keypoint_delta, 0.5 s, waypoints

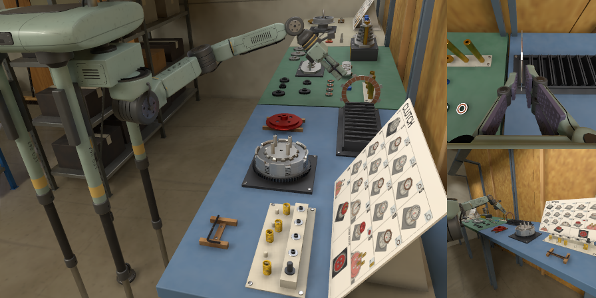R 407 441 1325, 68 70 -21, -29 0 -96, 13. Base. Camera 605, -4 49 87, 100 8 0

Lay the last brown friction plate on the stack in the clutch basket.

R528528490499502502499502502 B500500500
